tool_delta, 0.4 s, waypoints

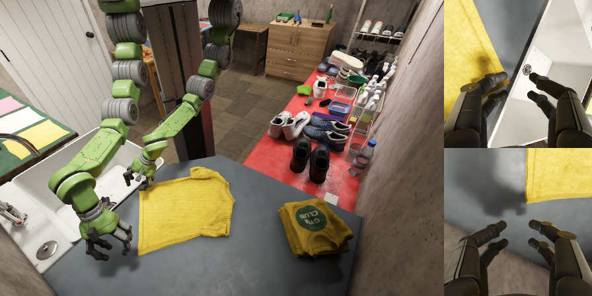R -347 645 252, 12 96 -24, 97 -7 24, 36, tips 18 -26 147, 18 26 147, -18 26 147, -18 -26 147. L -397 719 553, -53 84 -7, -84 -52 11, 35, tips 18 26 147, 18 -26 147, -18 -25 147, -18 25 146. Base. Camera 1621, -3 69 72, 100 5 0

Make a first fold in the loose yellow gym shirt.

R507494434495505484504t500498500i500502500m500503500r500498500 L495504437500491514504t500502500i500498500m500498500r500502500 B500500500
